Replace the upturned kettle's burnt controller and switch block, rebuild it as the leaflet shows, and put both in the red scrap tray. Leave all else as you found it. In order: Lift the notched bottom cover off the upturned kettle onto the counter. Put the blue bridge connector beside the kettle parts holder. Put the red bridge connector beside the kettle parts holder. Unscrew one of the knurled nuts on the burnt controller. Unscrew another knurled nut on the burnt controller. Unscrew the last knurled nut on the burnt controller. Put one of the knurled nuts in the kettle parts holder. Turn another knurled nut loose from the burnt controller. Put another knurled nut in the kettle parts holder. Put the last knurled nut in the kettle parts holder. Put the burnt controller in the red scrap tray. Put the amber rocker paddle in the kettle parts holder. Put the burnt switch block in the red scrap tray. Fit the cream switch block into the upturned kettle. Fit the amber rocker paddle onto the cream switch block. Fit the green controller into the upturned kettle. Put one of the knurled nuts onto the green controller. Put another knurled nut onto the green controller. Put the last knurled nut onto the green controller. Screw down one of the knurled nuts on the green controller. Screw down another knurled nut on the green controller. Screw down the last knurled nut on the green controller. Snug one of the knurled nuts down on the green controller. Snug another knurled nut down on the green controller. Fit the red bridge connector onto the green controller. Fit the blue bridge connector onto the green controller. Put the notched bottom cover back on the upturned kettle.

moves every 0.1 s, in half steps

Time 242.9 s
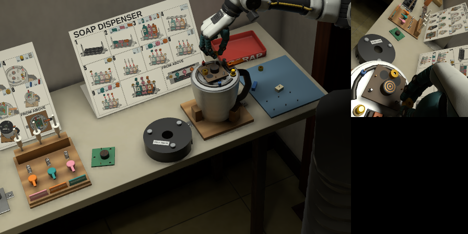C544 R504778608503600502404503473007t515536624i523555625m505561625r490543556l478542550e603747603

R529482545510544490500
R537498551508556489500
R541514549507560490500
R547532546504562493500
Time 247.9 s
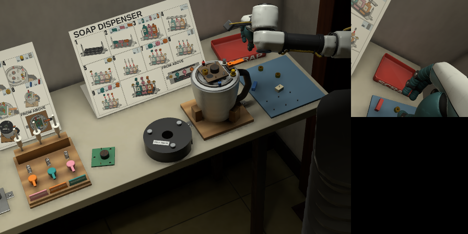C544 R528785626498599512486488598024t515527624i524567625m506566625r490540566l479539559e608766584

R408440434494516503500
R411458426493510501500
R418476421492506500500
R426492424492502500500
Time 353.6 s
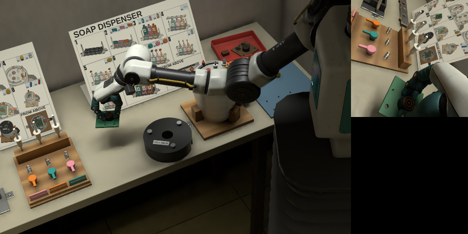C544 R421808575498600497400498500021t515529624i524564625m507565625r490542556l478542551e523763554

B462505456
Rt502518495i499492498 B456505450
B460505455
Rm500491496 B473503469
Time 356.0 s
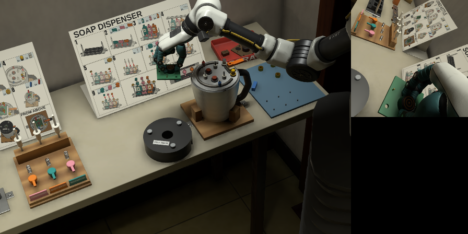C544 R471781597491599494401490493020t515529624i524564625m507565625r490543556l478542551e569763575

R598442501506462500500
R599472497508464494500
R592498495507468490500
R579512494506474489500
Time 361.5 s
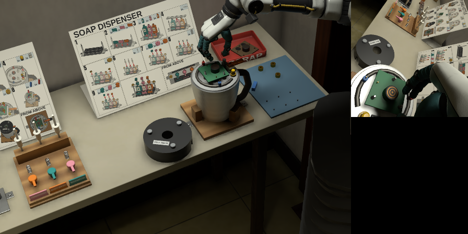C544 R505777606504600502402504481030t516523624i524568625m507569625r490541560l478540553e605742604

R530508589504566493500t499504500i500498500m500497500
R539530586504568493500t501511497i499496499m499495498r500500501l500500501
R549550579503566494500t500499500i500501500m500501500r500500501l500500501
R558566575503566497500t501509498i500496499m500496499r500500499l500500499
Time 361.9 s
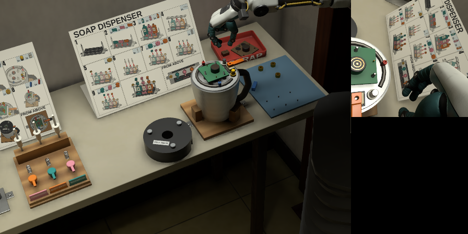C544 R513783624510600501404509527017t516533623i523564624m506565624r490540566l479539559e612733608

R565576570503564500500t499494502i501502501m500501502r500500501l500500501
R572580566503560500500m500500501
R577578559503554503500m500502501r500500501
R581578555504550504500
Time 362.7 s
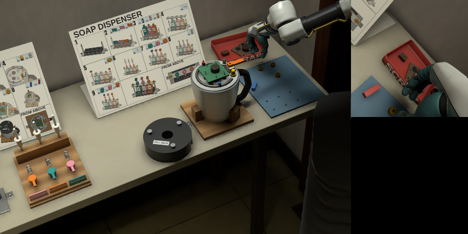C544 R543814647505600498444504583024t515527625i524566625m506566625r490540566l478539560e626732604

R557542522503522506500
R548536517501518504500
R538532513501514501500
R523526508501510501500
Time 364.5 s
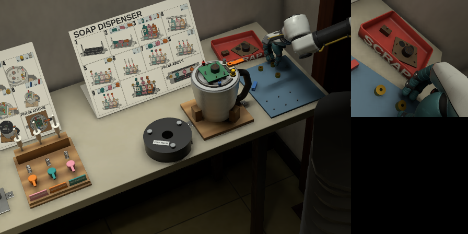C544 R555827653500600499458501591024t515527625i524566625m506566625r490540566l478539560e630742597

R497518497
R500512497
R500508497t500507500i500495500m500495500
hold
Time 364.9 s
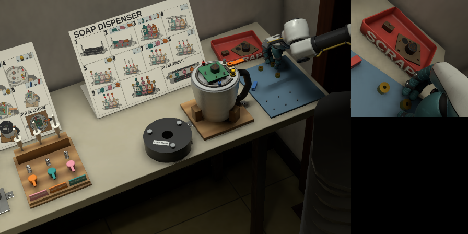C544 R554830653500600499457501591023t514527625i524565625m506566625r490540566l478539560e629747594

R499502499500502500500i500495500m500495500
Rt501508499i500495500m500495500
Rt502511497i499496499m500496499r500500499l501500499
Rt504527490i498489496m499489495r500500497l501500497
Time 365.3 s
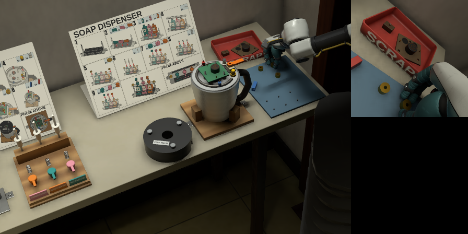C544 R554830652500600499458501591012t514532625i524559625m506560626r490540566l478539560e629747594

R500502500t505538482i497484493m499484491
R501498499t504534484r500500497
R501492499t504531486r500500497l501500497
R499488499t504529486i497486494
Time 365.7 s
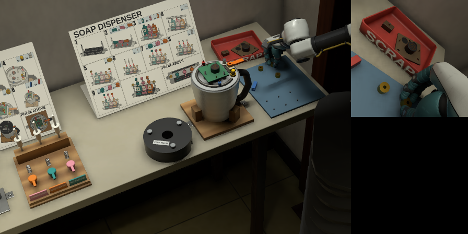C544 R554830653500600499458501591007t514537624i524557625m507560625r490540563l479539557e629747594

R497482497t504527488i497487495r500500497
R499480496t504525490i497489496m499487494r500500497l500500498
R500480497t504522491i497490496l500500498
R499486499t504520492i497491496m499489495r500501497l500500498
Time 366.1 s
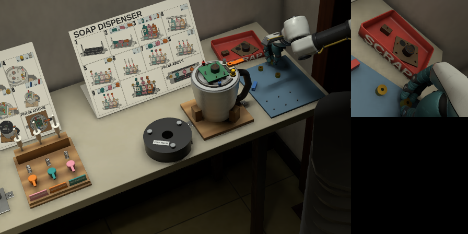C544 R554827652500600499458501591007t514536624i524557625m507560625r490540559l479539553e630743597

Rt503518494i498492497m499490496l500501498
Rt503517494i498493497m499489495
Ri498492497r500501499
Rt503517494l500501499
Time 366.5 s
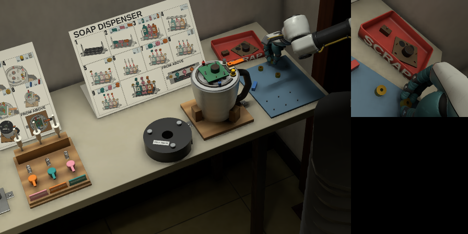C544 R554827653500600499458501591008t514536624i524558625m506560625r490541557l479540552e630742597

R493486496500498500500r500501499
R480472489501496499500t503518493r499501499
R463458480501494496500t503519493i498491497r499501499l500501500
R449448472501492493500r499502499
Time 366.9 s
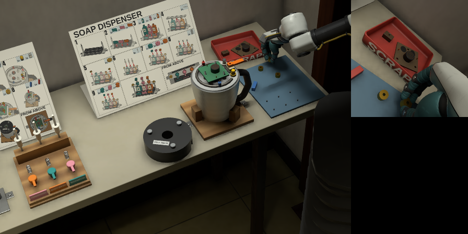C544 R551822651501600500456501590008t514536624i524558625m506560625r490542556l478541551e629739599

R436438465501490493500t503520492i498490496m499488494
R425426457503486494500
R421420450503482494500
R419414445501480496500
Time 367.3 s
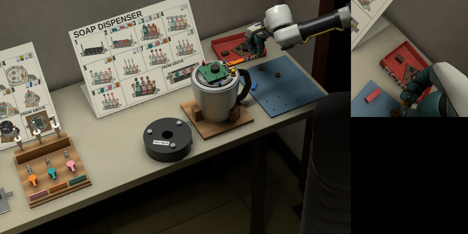C544 R537809643505600502448501585008t514536624i524557625m506560625r489543556l478542551e624739601

R420412441500478497500t503521492
R422410440500474497500m500488494
R425412437501470499500
R426414430501466501500
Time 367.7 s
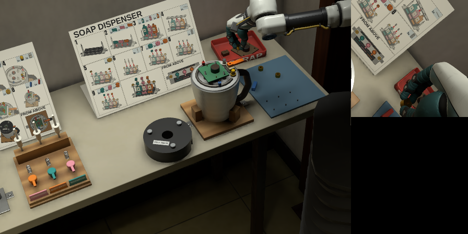C544 R521791631507600504434502575008t514536624i524557625m506560625r489543556l478542551e616744601

R429418424501462501500
R432428418500458503500
R433444414497456503500
R440464413494456503500
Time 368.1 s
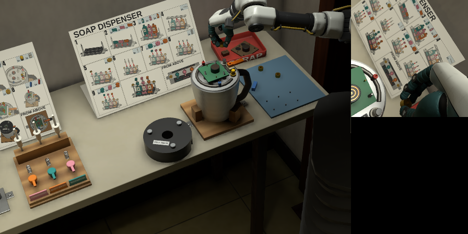C544 R508777615504600505415500553008t514536624i524557625m506560625r489543556l478542551e603755594

R447482414494458503500
R456498422494464503500
R464508434494470503500
R473516445496474501500
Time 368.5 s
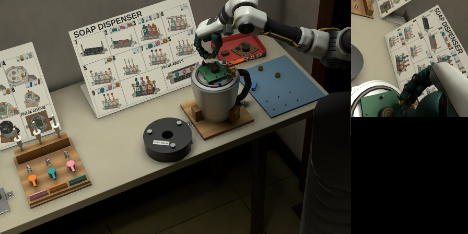C544 R498776599501600502404500529008t514536624i524557625m506560625r489543556l478542551e591765582

R480522458497480500500
R487524473497488500500
R494518486
R500510494499498501500
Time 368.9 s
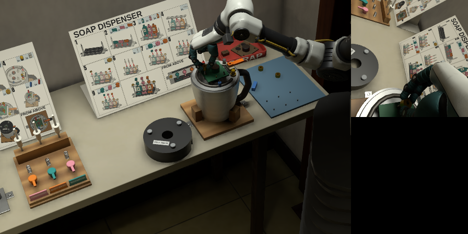C544 R495781593501600500402501520008t514536624i524557625m506560625r489543556l478542551e588769576

hold
hold
hold
hold
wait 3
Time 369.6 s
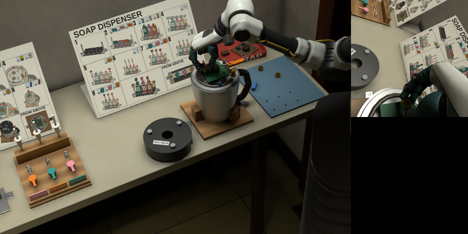C544 R495781593500600499402500519008t514536624i524557625m506560625r489543556l478542551e589769576

R503500497
R503502497
R500504497
R500506497
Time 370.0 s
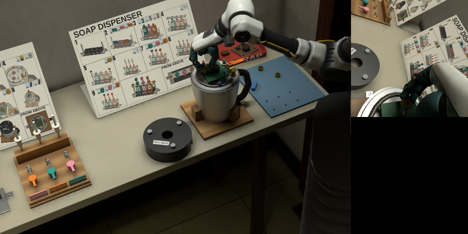C544 R495782593500600499402500519008t514536624i524557625m506560625r489543556l478542551e589769576

R500506497t502520492
R500506497
R500504497
hold
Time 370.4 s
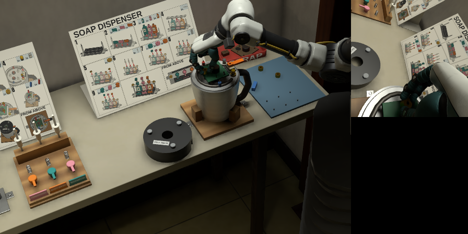C544 R495784593500600500402500519008t513536624i524557624m506560625r489543556l478542551e589770575

Rt504521492i497490496m499487494
hold
hold
R500498497
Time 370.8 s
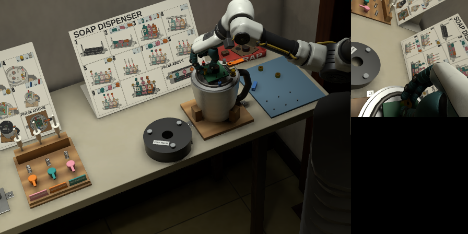C544 R495784593500600499402500519008t514536624i523557625m506559625r489543556l478542551e590770575

R501502499t503522491
R501504499
R501504499
R501502499501506499500t503523491i498489495m500487493
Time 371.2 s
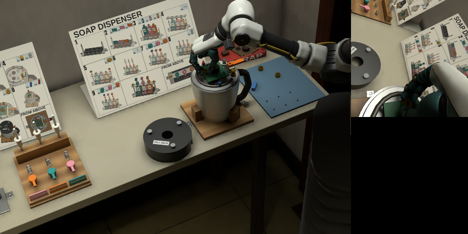C544 R495785593500600500402500519008t514535624i523557625m506560625r489543556l478542551e590770575

R501500499500518497500
R501502499500548497500m499486493
R501500499500578500500
R501500499500596500500t503525490i498488495
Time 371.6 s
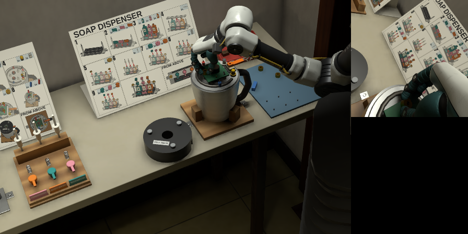C544 R495785593500600499416500555008t514536624i523557624m505560625r489543556l478542551e584775564

R501500499501594499500t504526489i498487495m500485492
R501496499500562497500t504527489
R501490499500526497500m499484492
Rt505526489m498484492
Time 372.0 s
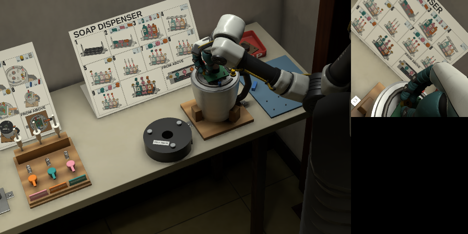C544 R495785593501600499441502581007t513536624i524556624m506560625r489543556l478542551e574776551

R504490499t505525490i497489496
Rt504523491i497490496m500487494
Rt503521492m500488494
Rt503519493i498490496
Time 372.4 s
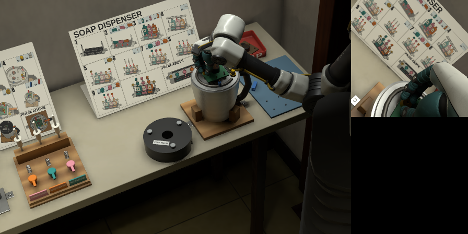C544 R495785593501600499441501581008t514536624i524557625m506559625r489543556l478542551e574776550

R501494499t501510497i499495498m500494497
R501496499t500501500i500499500m500499500
Rt500498500i500502500m500502500
Rt500496500i500504500m500504500
Rt500493500i500508500m500507500r500499502l500499501
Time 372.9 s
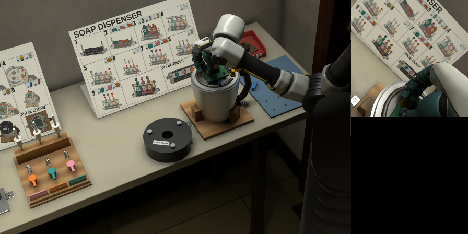C544 R495785593501600499441501581014t514532624i524561625m506562625r489543556l478542551e574776550

Rt501493500i499508500m500508500r501497503l501498505
Rt501496500m501503501r500499505l500499503
R503494497i500501500r500499503l501499506
R504480501501502501500r500501505l501499504
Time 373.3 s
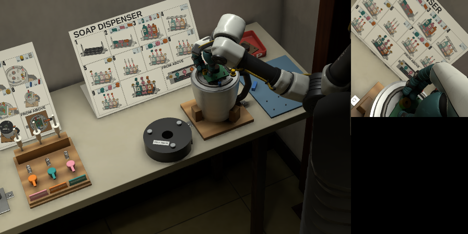C544 R495784593501600499441501581025t515527624i524567625m506567626r490541561l478540556e574776551

R510464510503502500500r500499505
R524458530504506499500l500499502
R540464551507510499500r500499503
R557476570510514496500l500500501
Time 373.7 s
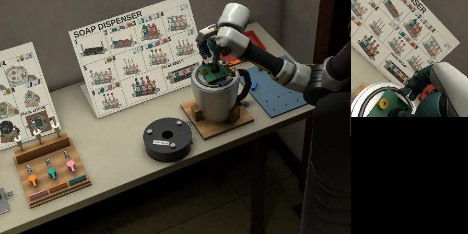C544 R501777601501600503446498584024t515527624i524566625m507566626r490540566l478539559e576775558

R567486580511518494500
R575504583511520494500
R580524582511522494500
R578548575507522496500
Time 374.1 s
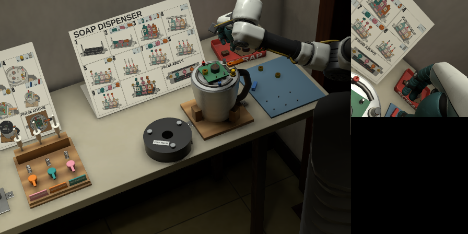C544 R516780619506599510458494591024t515527624i524566625m507566626r490540566l478539559e593769577

R577564565503520497500
R577576556500518497500
R577584548500516500500
R575586538499512501500
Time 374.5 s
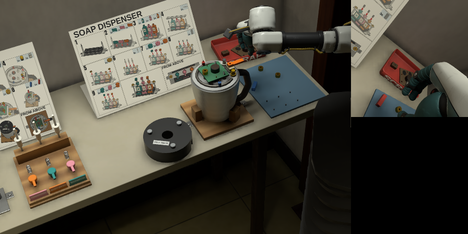C544 R532797631508599509469494595024t515527624i524566625m507566626r490540566l478539559e613759589

R574584531499508501500
R571576525497504503500
R568570519496502504500
R564560515493502507500
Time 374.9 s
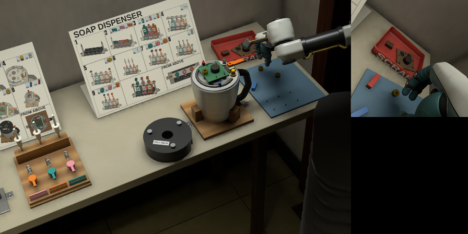C544 R547813636506600506472496596024t515527624i524566625m507566626r490540566l478539559e628749593

R555552512493502507500
R547542510492502506500
R540538508492502506500
R527532504493502504500
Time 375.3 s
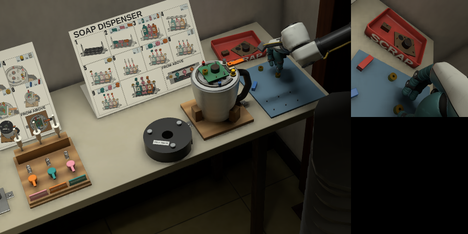C544 R556822638502600500474500597024t515527624i524566625m507566626r490540566l478539559e634740597

R517526503
R508514500499502501500
hold
hold
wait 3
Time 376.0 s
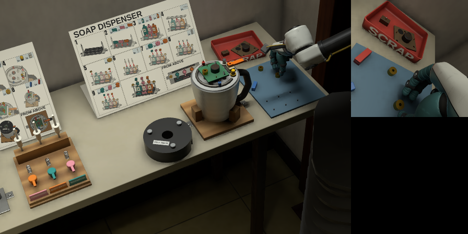C544 R558825638500600499475501597024t515527624i524566625m507566626r490540566l478539559e635741595

R496498499
hold
hold
hold
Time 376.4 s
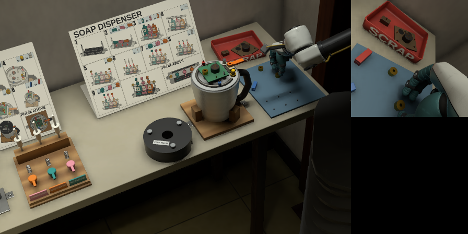C544 R557825638500600499475501597024t515527624i524566625m507566626r490540566l478539559e635742595

R497506500
R497518500
R499522499
R499518499
